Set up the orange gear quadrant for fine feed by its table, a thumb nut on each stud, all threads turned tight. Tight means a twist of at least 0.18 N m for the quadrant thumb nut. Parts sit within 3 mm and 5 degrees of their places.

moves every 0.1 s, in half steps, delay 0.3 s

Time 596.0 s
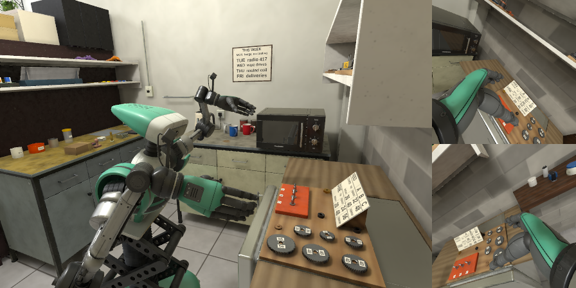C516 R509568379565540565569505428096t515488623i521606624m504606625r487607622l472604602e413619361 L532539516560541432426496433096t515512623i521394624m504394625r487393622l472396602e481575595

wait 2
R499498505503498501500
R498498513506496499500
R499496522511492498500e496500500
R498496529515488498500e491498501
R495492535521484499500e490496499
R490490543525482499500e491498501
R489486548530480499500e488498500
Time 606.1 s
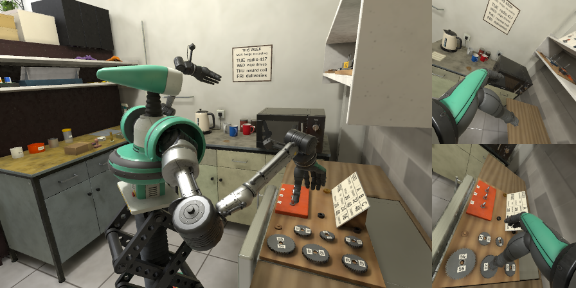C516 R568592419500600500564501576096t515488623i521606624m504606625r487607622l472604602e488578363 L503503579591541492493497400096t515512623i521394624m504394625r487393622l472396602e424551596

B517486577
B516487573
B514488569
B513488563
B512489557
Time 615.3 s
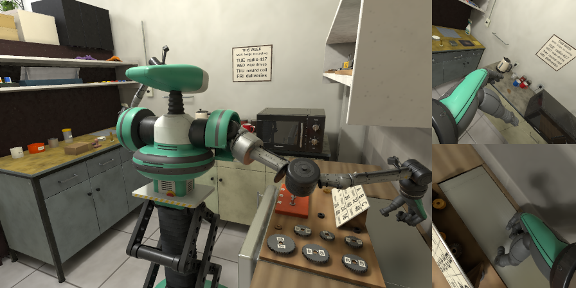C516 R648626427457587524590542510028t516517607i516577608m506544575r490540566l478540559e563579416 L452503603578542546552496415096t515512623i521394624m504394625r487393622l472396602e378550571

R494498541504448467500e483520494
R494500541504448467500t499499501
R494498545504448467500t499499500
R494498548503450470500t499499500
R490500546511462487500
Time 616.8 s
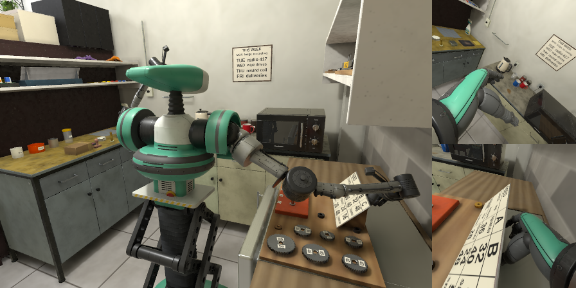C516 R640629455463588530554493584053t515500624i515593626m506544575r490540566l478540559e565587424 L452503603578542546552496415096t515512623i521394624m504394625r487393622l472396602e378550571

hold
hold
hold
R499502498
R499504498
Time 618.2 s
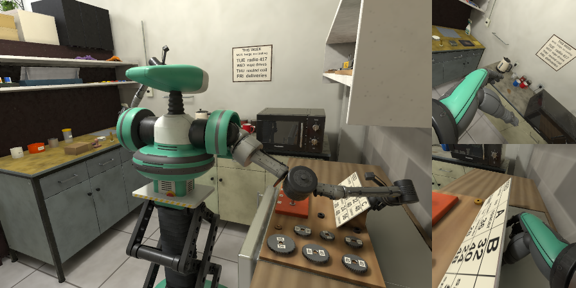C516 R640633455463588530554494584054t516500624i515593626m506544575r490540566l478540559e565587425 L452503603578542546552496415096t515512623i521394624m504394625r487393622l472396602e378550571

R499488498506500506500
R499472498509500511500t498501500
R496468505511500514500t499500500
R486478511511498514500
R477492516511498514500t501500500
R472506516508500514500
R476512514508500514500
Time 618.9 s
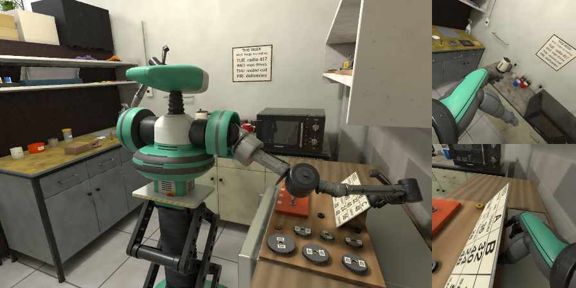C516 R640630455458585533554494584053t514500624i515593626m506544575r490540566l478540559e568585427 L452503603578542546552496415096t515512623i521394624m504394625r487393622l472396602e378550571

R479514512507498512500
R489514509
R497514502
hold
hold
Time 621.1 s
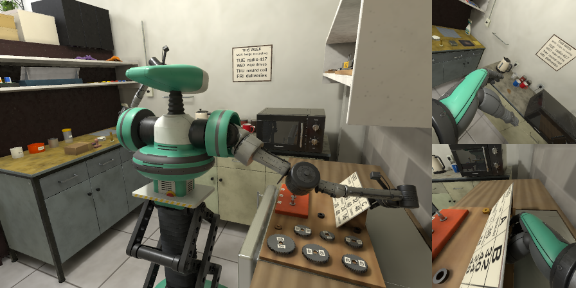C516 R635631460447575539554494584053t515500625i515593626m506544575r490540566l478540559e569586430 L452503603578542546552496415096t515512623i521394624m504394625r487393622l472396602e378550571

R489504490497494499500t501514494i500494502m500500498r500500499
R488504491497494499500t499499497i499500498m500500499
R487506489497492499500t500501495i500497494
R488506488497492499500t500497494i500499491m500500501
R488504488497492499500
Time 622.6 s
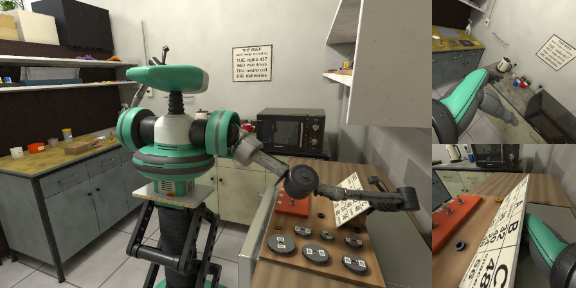C516 R627634451443578526540499592032t516515608i516579608m506544574r490540566l478540559e566587426 L452503603578542546552496415096t515512623i521394624m504394625r487393622l472396602e378550571

hold
R500506500499500498500
Rr500500501
R500506500
Rt498500500
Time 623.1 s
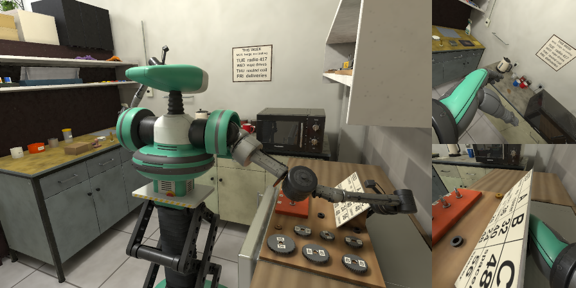C516 R626638451446581524539499592032t517515607i516579608m506544574r490540566l478540559e565587425 L452503603578541546552496415096t515512623i521394624m504394625r487393622l472396602e378550571

hold
Rt498503499i500498499
Rt499505499i501495500
hold
Rt500505500i501495500
Rt500505500i501495500
Ri501495500
Ri500495500
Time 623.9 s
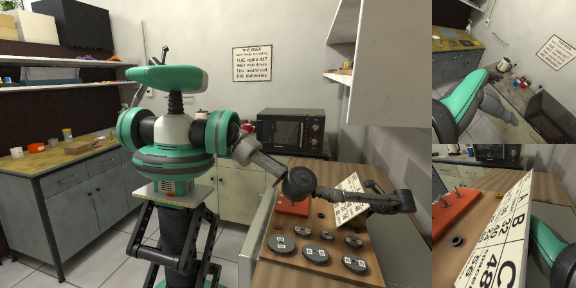C516 R627638451447582523539499592027t517518607i516575608m506544574r490540566l478540559e565588425 L452503603578541546552496415096t515512623i521394624m504394625r487393622l472396602e378550571

Ri500495500
Rt499499499i500498499
Rt499502499i501497498m500500498r500501498l501500499
Rt499506498i501495497m500500497r500500497l501500497
Rm500500497r500500497
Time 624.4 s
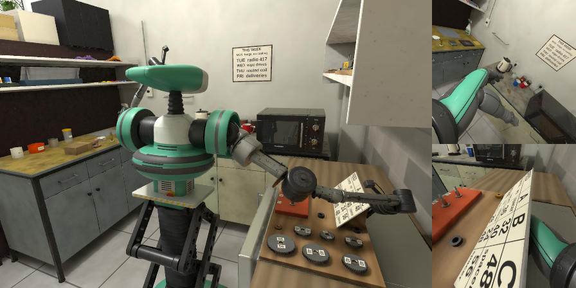C516 R627638451447582524539499592020t518521607i517568608m506544574r490540566l478540559e565588425 L452503603578541546552496415096t515512623i521394624m504394625r487393622l472396602e378550571

Rt500507498i501492498m500500497r500500497
Rm500500497r500500497l500500498
Rm500500497r500500497l500500498
Rm500500497r500500497l500500498
Rm500500497r500501497l501501498
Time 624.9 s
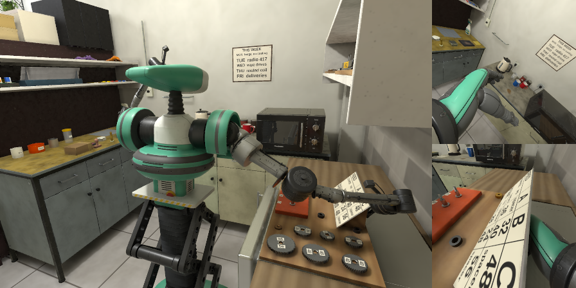C516 R627638451447582523539499592019t518522606i517569608m506544571r490540563l479540556e565588425 L452503603578541546552496415096t515512623i521394624m504394625r487393622l472396602e378550571

R500502500
R510496494497500495500m500500497r500501497l500501498
R523490488494500485500
R539486484488500468500t499504498i501492497m500501497r500501498l500501498
R547488481480502454500t499502499i501494498l500501499
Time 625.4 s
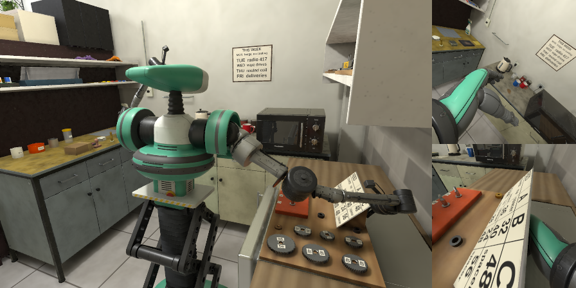C516 R627638451447581524539499592019t518523607i517569608m506544567r490540559l479540554e565588425 L452503603578541546552496415096t515512623i521394624m504394625r487393622l472396602e378550571

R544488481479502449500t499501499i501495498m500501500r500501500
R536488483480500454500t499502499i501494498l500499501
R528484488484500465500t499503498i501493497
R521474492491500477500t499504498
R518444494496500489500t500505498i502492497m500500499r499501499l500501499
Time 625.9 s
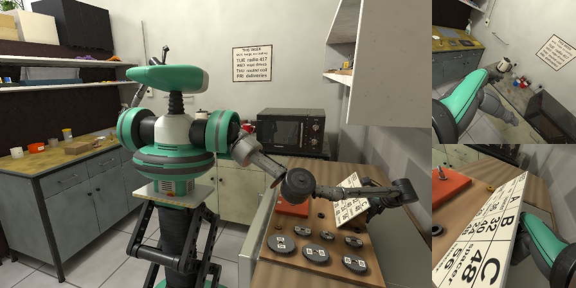C516 R637636446473596513539499592019t517523607i517569608m506545563r490542557l478542551e561588420 L452503603578542546552496415096t515512623i521394624m504394625r487393622l472396602e378550571

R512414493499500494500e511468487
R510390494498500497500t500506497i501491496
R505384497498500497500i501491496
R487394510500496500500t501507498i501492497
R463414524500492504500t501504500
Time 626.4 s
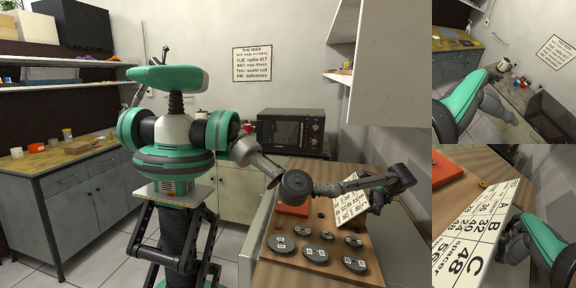C516 R644625443493600505539499592019t517523607i518568608m506545563r490543556l478542551e559585416 L452503603578542546552496415096t515512623i521394624m504394625r487393622l472396602e378550571

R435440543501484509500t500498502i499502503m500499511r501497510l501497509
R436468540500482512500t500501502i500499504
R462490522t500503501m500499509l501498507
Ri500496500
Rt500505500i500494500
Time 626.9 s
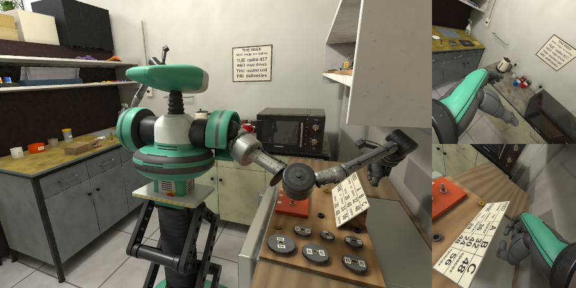C516 R637600448492600504533499594007t518530605i519559605m506544565r490542558l478541553e560581414 L452503603578542546552496415096t515512623i521394624m504394625r487393622l472396602e378550571

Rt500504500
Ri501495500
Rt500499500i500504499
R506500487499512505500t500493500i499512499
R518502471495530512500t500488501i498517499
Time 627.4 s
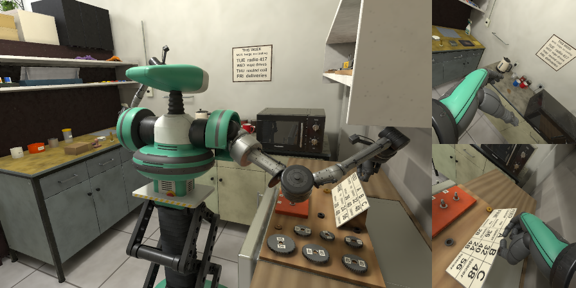C516 R633599451488599503529500596000t517535606i519554608m506543574r490540566l479539560e559582414 L452503603578542546552496415096t515512623i521394624m504394625r487393622l472396602e378550571

R524502462492546518500t499485500i498518500
R527504459491556524500t498486501i498515501
R525504460492560526500t498490501
R523504461492560526500t499495501
R523502463490562527500
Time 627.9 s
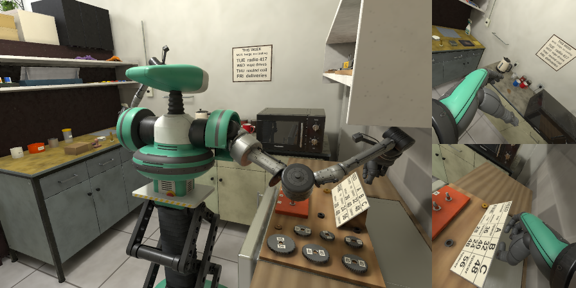C516 R635599446481598504546506589017t517525607i517570607m506543574r490540566l479539560e560580413 L452503603578542546552496415096t515512623i521394624m504394625r487393622l472396602e378550571

R523502463490562527500
R523504463489562525500e509476499
R521506462489560525500e512470500
R521508462489560525500
R522514459490560527500
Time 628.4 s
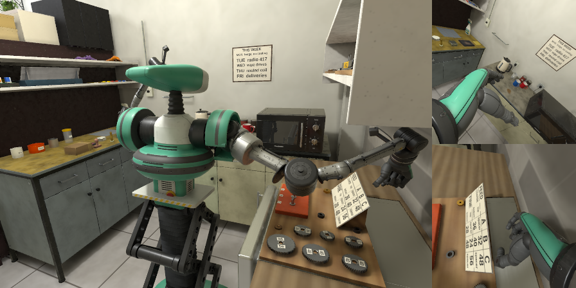C516 R641600436461591513582527551031t516515608i516579608m506543574r490540566l479539560e562576414 L452503603578541546552496415096t515512623i521394624m504394625r487393622l472396602e378550571

R522522459493552523500
R520528463494542517500
R518548468494524510500
R514570473
R509584483499502498500
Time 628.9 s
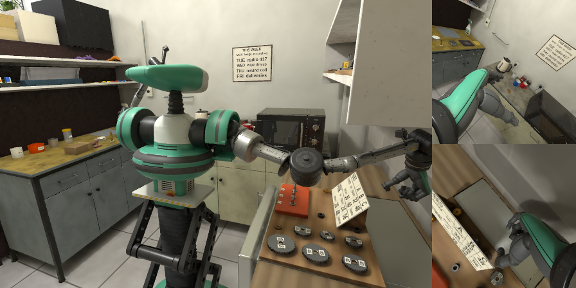C516 R646603426452583530587550502031t516515608i516579608m506543574r490540566l479539560e567569417 L452503603578541546552496415096t515512623i521394624m504394625r487393622l472396602e378550570

R505586492
R502566499
R502540499
R500516500
R500504500
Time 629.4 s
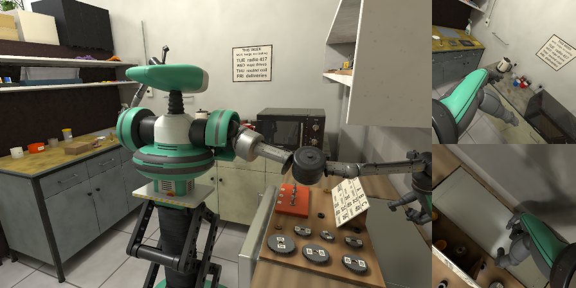C516 R649618421452581533584554491031t516515608i516579608m506543574r490540566l479539560e569570421 L452503603578542546552496415096t515512623i521394624m504394625r487393622l472396602e378550570

hold
hold
hold
R505498516501484495500t499497503i499503504
R508496533504468486500
R507496543506454478500t499497503
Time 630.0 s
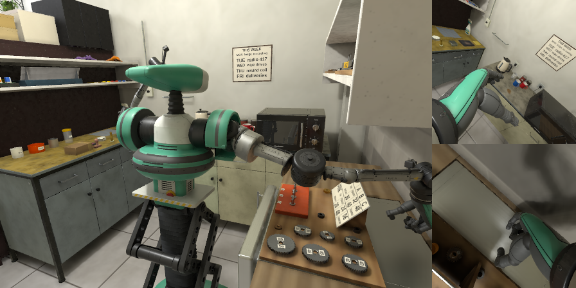C516 R649626421452581533584553491031t516515608i516579608m506543574r490540566l479539560e569572421 L452503603578541546552496415096t515512623i521394624m504394625r487393622l472396602e378550570

R499502542505448474500
R493506539507444473500e475524482
R486508536509442472500
R483510531509442472500
R480510528509444472500
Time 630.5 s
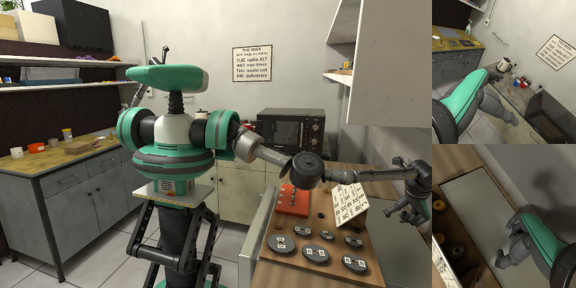C516 R651626428456587522589541518036t515512611i515582612m506543574r490540566l479539560e568575421 L452503603578542546552496415096t515512623i521394624m504394625r487393622l472396602e378550570

R479512527508444474500
R476514526508442474500
R474516527507442473500
R472518528508446474500
R466518529509454483500
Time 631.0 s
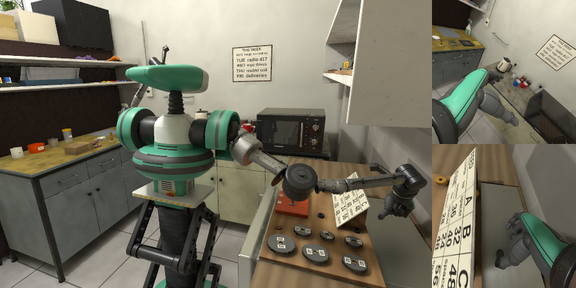C516 R647629436471595508575517564036t515512612i515582612m506543574r490540566l479539560e562583417 L452503603578542546552496415096t515512623i521394624m504394625r487393622l472396602e378550571

R462518530512464497500
R459514524517480520500
R458510520521494539500
R461506516519500544500
R464508514516500539500
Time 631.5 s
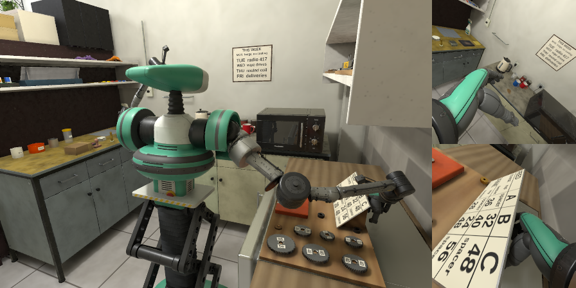C516 R639634443485599506541500591036t515512612i515582612m506543574r490540566l479539560e557589417 L452503603578542546552496415096t515512623i521394624m504394625r487393622l472396602e378550571

R470506513512500532500
R476504510510500524500
R487506505505500513500
R494508501
R500508500
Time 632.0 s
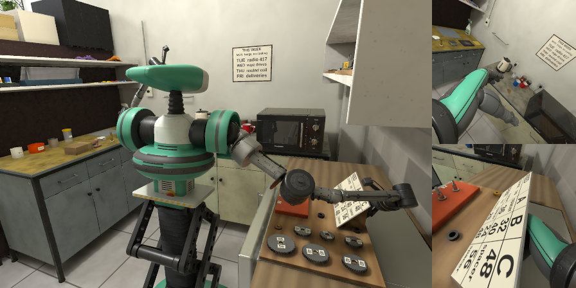C516 R628636448454586520538499592036t515512612i515582612m506543574r490540566l479539560e562588422 L452503603578542546552496415096t515512623i521394624m504394625r487393622l472396602e378550570

Rt501500501
Rt500500501
hold
Rt500504497i500497496
R497504499t501506495i501495495
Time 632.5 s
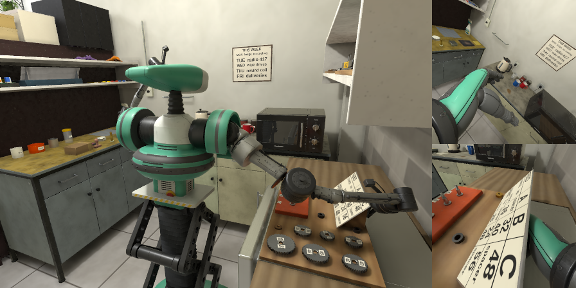C516 R626637449449583522538499592036t515512611i515582612m506543574r490540566l479539560e564588424 L452503603578541546552496415096t515512623i521394624m504394625r487393622l472396602e378550570

R497504502t500505496i501495496
Rt500504498i501496499
R498502501t501505500i501495500
Rt501505500i501495500
Ri500495500
Ri500495500
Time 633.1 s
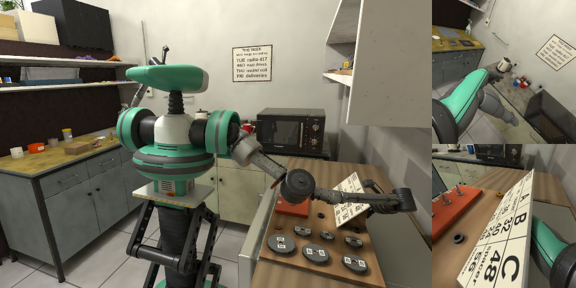C516 R626637449449583522538499592028t516517607i516576608m506543574r490540566l479539560e563589423 L452503603578542546552496415096t515512623i521394624m504394625r487393622l472396602e378550570

Rt499497500i500499500
Rt499500499i500498499r500501499l500500499
Rt500503498i501497498m500500497r500500497l500500498
Rt500506499i501495498l501500497
Ri501495498m500500497r500500497
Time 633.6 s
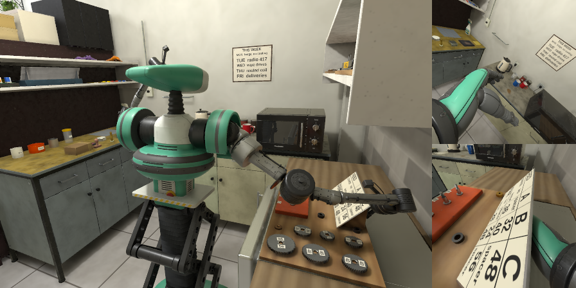C516 R626638449449583522538499592021t517521607i517570608m506543574r490540566l479539560e563589423 L452503603578542546552496415096t515512623i521394624m504394625r487393622l472396602e378550570

Rt501506499i501493498m500500497r500500497l501501497
Ri501493498m500500497r500500497
R500498500i501492498m500500497r500500497l500500498
R509490495496500493500t500506498m500500497r500500497l500500498
R522484489493500483500m500500497l500500498
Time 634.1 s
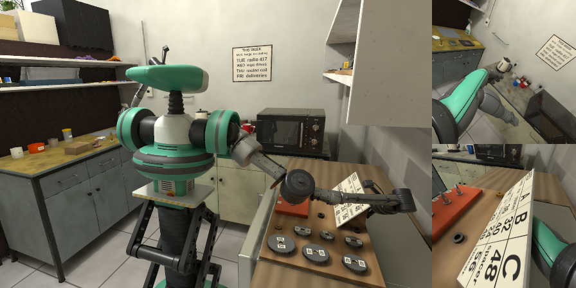C516 R626638449449583522539499592019t516522606i517569607m506543570r491540562l479539556e563589423 L452503603578542546552496415096t515512623i521394624m504394625r487393622l472396602e378550570

R536482486487500470500m500500497r499501498l500501498
R543486482482500457500e481496472
R543488482479500449500m500501498r499501498l500501499e468504466
R539484484479500449500
R530464487487500466500
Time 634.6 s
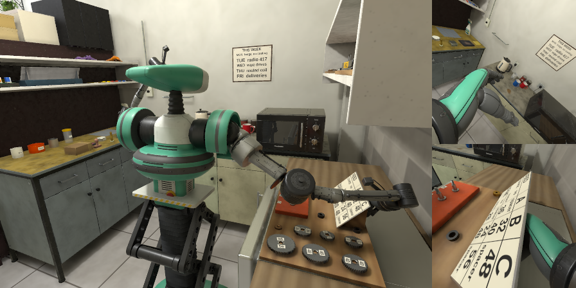C516 R629636448456588519539499592019t517523607i517569608m506543566r491540559l479540553e562588422 L452503603578542546552496415096t515512623i521394624m504394625r487393622l472396602e378550570

R522442489494500485500m500501499r500502499l500501499
R518414494499500494500
R514396496498500497500
R504392500498500497500
R492398507e509470492
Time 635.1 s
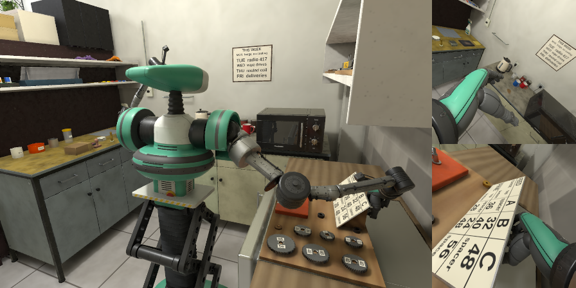C516 R641628443491599505538499592019t517523607i517569608m506545563r490541556l478541552e557588416 L452503603578541546552496415096t515512623i521394624m504394625r487393622l472396602e378550571

R467416522499492503500e498482489
R439438538501484509500e491496489
R420468550501476513500
R413496556503470517500
R417534556502466520500
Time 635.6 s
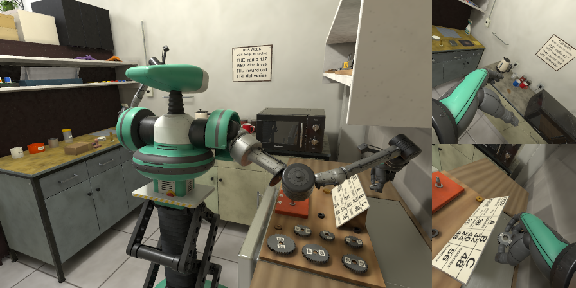C516 R640602444493600504537499593020t517523607i517569608m506545563r490543556l478542551e560580414 L452503603578541546552496415096t515512623i521394624m504394625r487393622l472396602e378550570

R427564553503464521500e483522499
R435582550503464521500e485506490
R438588548505466520500e489504493
R440590545504472519500e488514500
R445586540504478514500e489522504
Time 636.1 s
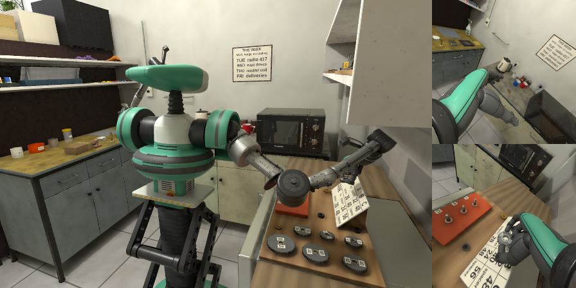C516 R619604458479598500511502599020t517523607i517569608m506545563r490543556l478542551e555585412 L452503603578542546552496415096t515512623i521394624m504394625r487393622l472396602e378550570

R461578528502486508500
R478566518502494503500
R491554508
R497544502
R499534498
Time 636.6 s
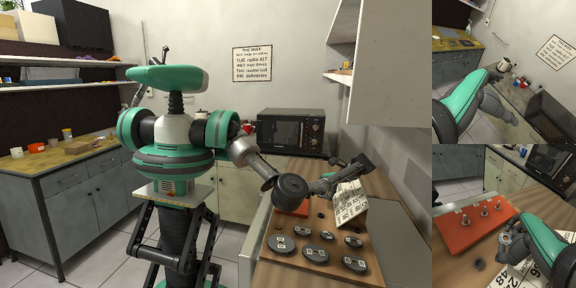C516 R605626468466594496488500599020t517523607i517569608m506545563r490543556l478542551e553588412 L452503603578542546552496415096t515512623i521394624m504394625r487393622l472396602e378550571

R500526500
R500514500
hold
hold
R499504498t500503499i501496499
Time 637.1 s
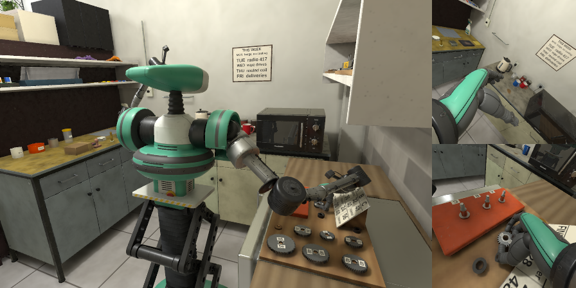C516 R603637469466594496487499599020t517523607i517569608m506545563r490543556l478542551e551592413 L452503603578542546552496415096t515512623i521394624m504394625r487393622l472396602e378550571

R500506500t500499500i500499500
Ri500501500
Rt499498500i499502500
Rt499497501i499503500
R501500497t499496501i499503500
